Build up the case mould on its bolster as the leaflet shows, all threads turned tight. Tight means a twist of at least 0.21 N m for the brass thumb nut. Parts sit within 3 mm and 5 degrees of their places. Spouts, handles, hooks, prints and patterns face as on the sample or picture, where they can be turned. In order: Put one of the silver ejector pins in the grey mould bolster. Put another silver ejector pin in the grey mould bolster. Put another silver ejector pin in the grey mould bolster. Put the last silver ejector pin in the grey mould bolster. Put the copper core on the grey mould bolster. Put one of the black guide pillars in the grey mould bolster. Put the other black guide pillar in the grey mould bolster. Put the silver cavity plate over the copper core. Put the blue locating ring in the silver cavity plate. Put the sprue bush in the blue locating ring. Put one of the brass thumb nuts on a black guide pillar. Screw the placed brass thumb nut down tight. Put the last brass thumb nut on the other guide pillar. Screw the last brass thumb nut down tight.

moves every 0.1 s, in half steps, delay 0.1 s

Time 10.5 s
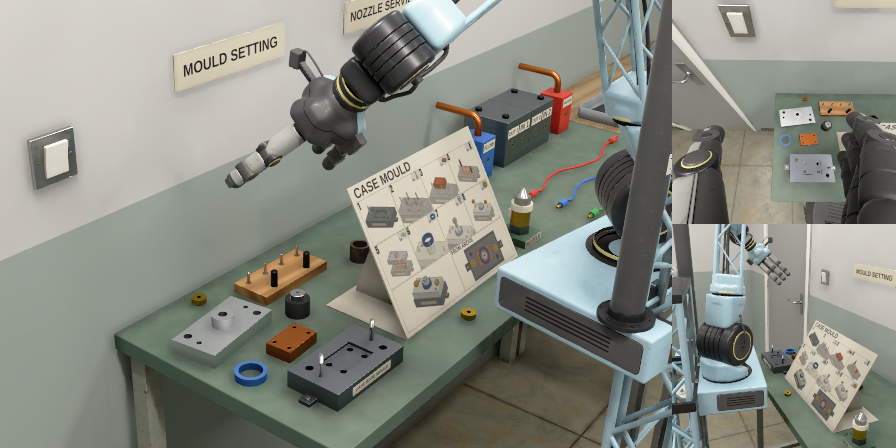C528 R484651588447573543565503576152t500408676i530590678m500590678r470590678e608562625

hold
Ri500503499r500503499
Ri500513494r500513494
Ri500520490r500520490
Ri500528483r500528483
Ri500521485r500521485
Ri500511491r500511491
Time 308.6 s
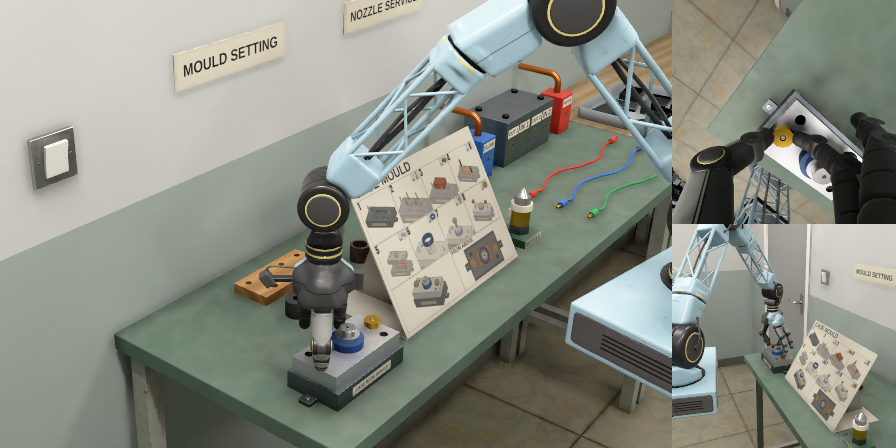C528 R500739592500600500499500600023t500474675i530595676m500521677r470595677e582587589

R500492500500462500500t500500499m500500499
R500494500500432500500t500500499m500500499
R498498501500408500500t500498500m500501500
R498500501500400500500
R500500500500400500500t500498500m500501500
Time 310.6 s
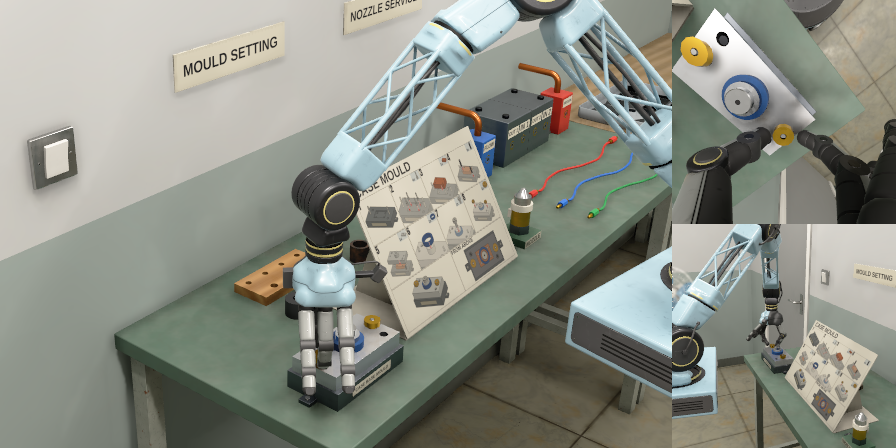C528 R500737591500600501527501404034t500470676i530624657m500528678r470622659e579594633

R501502502500406500500
R501502502499406498500
R501504502499406498500e493532556
R501504502500408500500
R501502502500438500500
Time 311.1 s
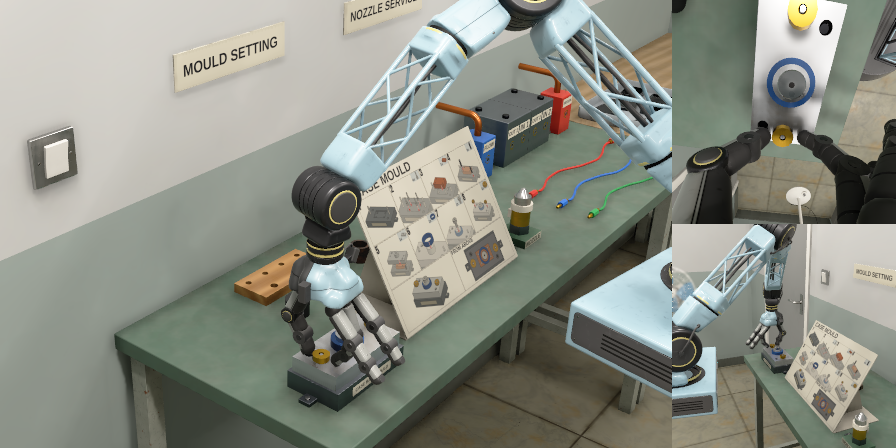C528 R500738592500600500592500461034t500470676i530624657m500528678r470622659e577601647

R502500499500476500500
hold
R500500500500500500500
hold
Rm500499500r500502498
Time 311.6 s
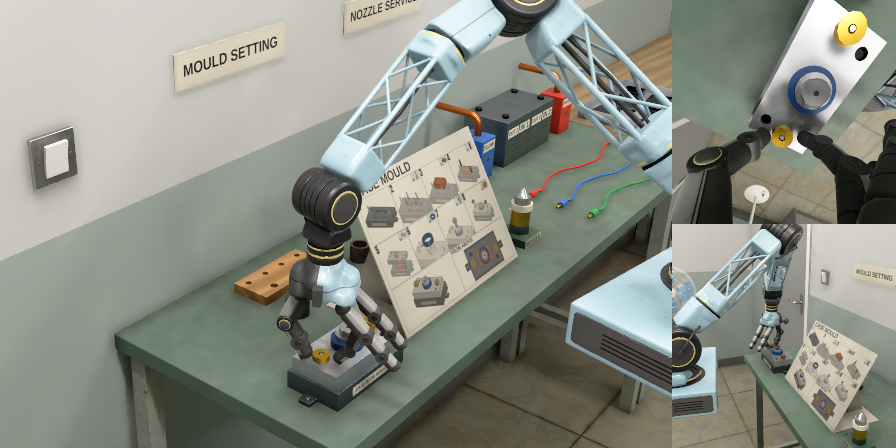C528 R500738592500600500598500480034t500470676i530624657m500528678r470622659e577602648

Rt500504500m500495500
R500500500500502500500
Rt500501500m500495500r500503497
R502500499500502500500t500506498i500498502m500490496r500502498
R502500499500506500500t500519493i500493506m500472488r500499500
R500500500500510500500t500530487i500493506m500459477r500496503
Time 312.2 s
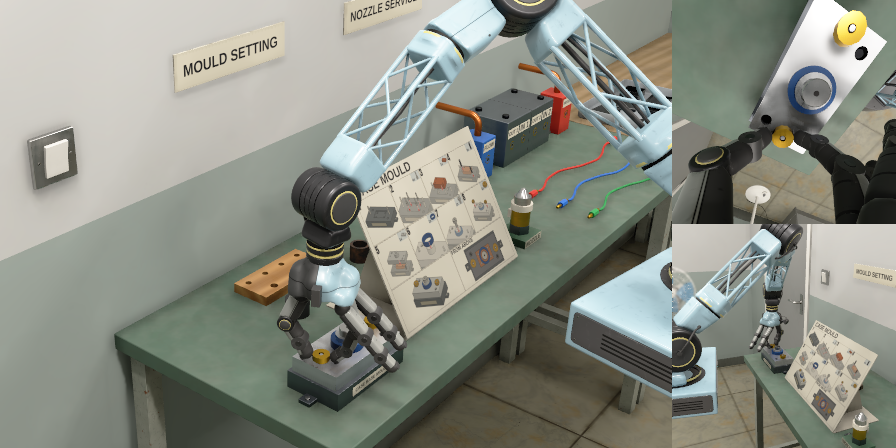C528 R500738592500600500598500478026t500472676i530623658m500521677r470620661e577602648

R500500500500524500500t500532485i500492506m500457475r500494505
R500498497500542500500t500532485i500492506m500456475r500495504
R500498497500564500500t500531486i500492506m500458476r500496503
R500498497500582500500t500530487i500492505m500458477
R500498497501592502500t500529488i500492505m500459478r500497502
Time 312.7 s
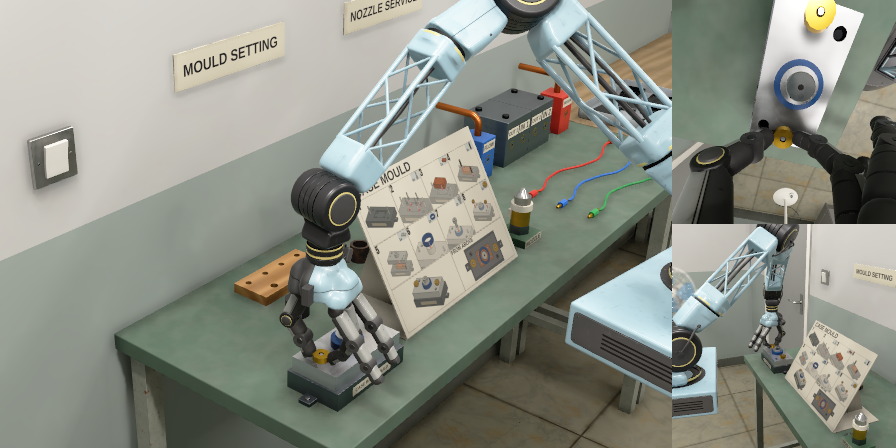C528 R500739592500600500581500442022t500475675i530611668m500520677r470611668e577598641

R499498498501596502500i500492505m500460479
R497498497498598501500t500528488i500492505m500461479
R497498497498598501500t500527488m500462480r500499501
R497498500500598500500t500526489m500463481
R497498500500598500500
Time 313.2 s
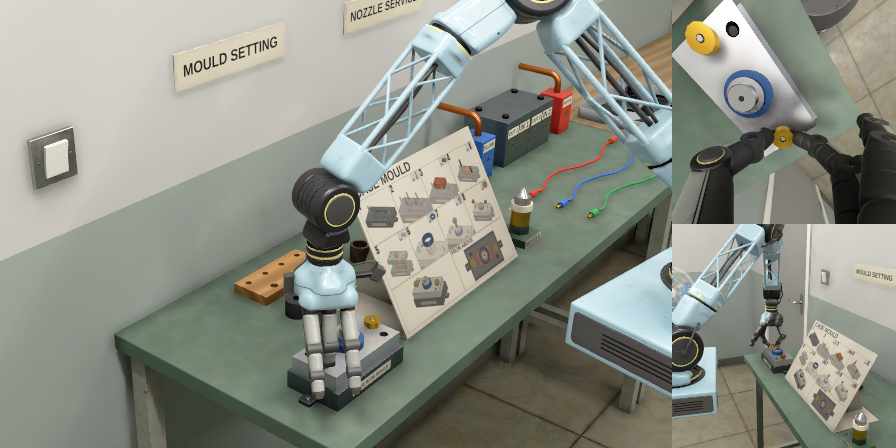C528 R500739591500600500504500400022t500475675i530600674m500520677r470609670e579592628

R497498500501596502500
R496498501501596502500
R496498501500598500500
R497498503500600500500m500464482
R497498503500602500500
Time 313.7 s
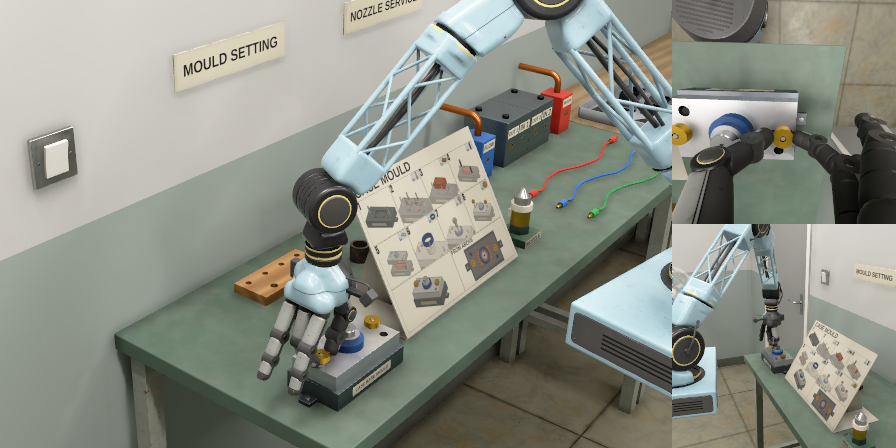C528 R500739591500600500422500437022t500475675i530599675m500520677r470606672e580589616

R497498503500602500500
R498498504500602500500
R498498504500602500500
R498498504500602500500
R500498503500602500500
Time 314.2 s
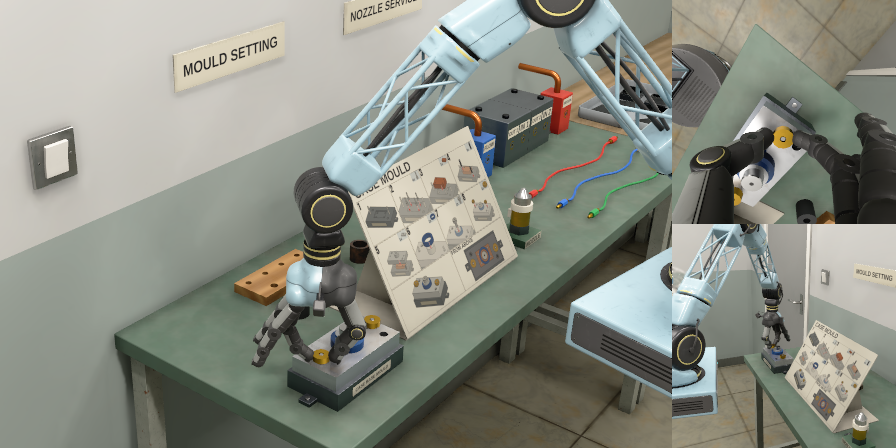C528 R500739591501600499404501528022t500475675i530599675m500520677r470606672e580588604

R501498504500602500500
R501498504500600500500
R503498503500600500500
R503498503500602500500
R503498503500590500500
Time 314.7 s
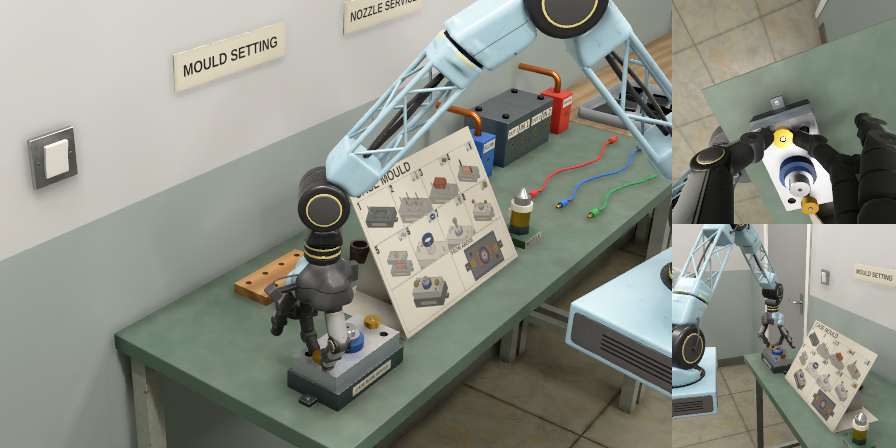C528 R500739592500600499468501595022t500475675i530599675m500520677r470606672e581587592

R503498500500550500500t500525490m500465483
R503498500500516500500
hold
hold
R501498502500496500500t500517494m500476490
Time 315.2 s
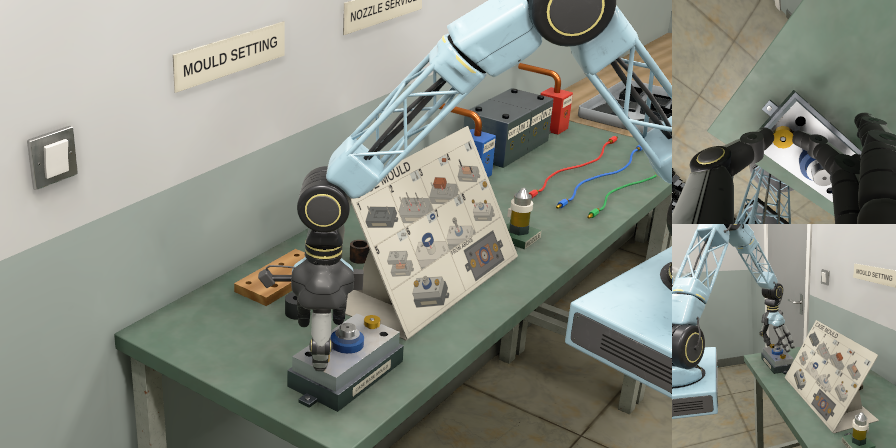C528 R500739592500600499501501600022t500475675i530599675m500520677r470606672e582587589

R501498502500492500500t500504499m500494498r500501500
R501494502500482500500t500499500m500500501
R500492500500468500500m500501500
R500492500500440500500t500500499r500500501
R500496500502412499500t500499499m500500499r500498502
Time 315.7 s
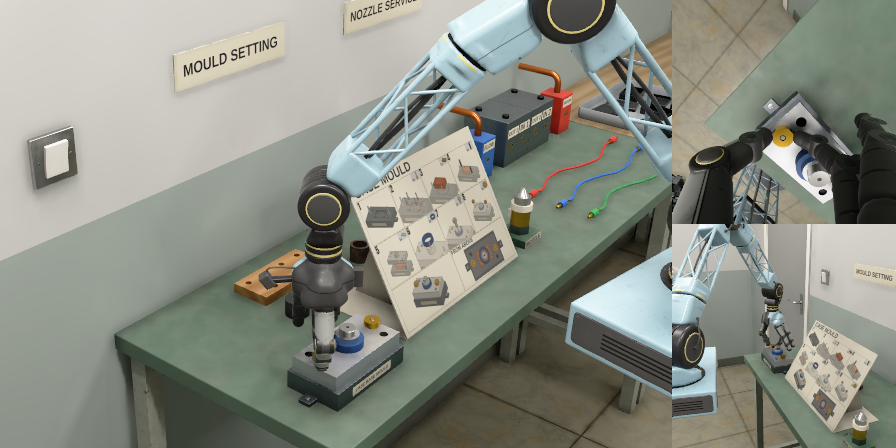C528 R500738592500600500481500598026t500473675i530599675m500522678r470606671e582587592

R498500501502400499500t500498500m500502500r500499501
R499500498500398500500m500502500
R499500498499398498500t500498500
R500498500500400500500t500499500
R500500500500400500500i500512492m500503500r500508495
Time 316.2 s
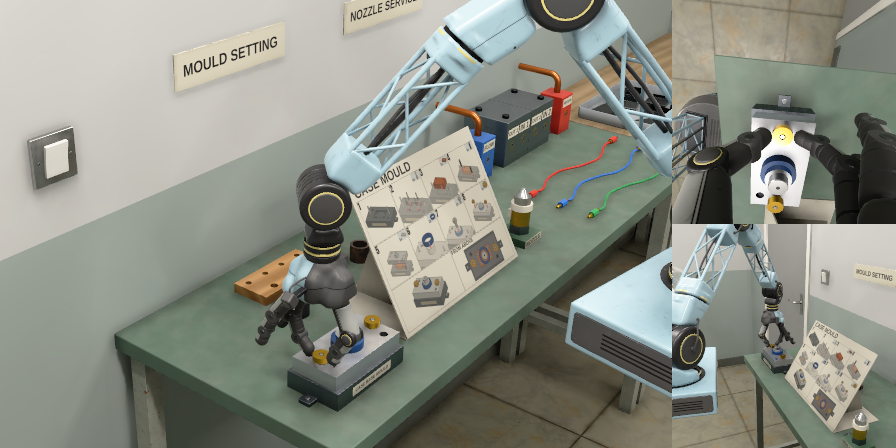C528 R499738592501600500409501542030t500471675i530599675m500524677r470604673e581587604

R502500499500398500500t500500501i500515491r500514490
R502500499500398500500t500499501i500516490m500503501r500512491
R502500499500400500500i500513490r500507495
R502500499500400500500i500507494r500507494
R502500499502398499500i500508493m500501500r500508493
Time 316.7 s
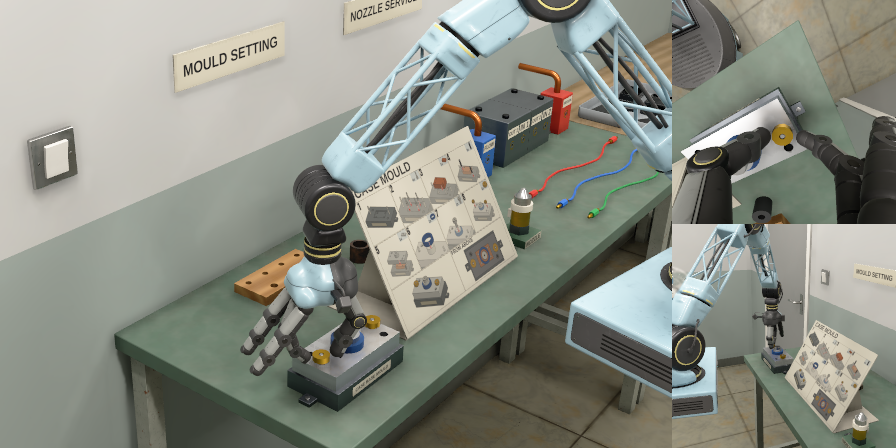C528 R500738591500600500413500450034t500470676i530617664m500527678r470617664e580589616

R503500500502400499500r500507494
R502500499500404500500i500508493
R501500502499404498500i500505496
R501500502499404498500
R503500500500404500500
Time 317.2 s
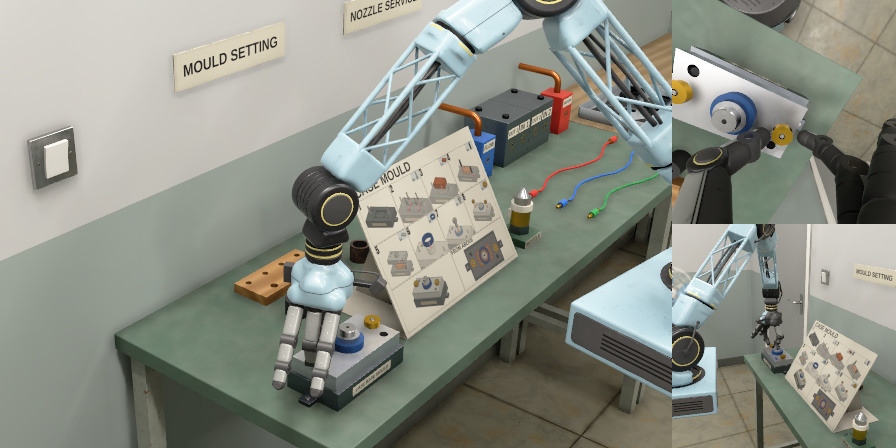C528 R500738591500600501489501401035t500470676i530624657m500528678r470625657e579592628

R503502500500404500500
R503502500500404500500
R501504502500404500500
R501504502500404500500
R503504500500406500500
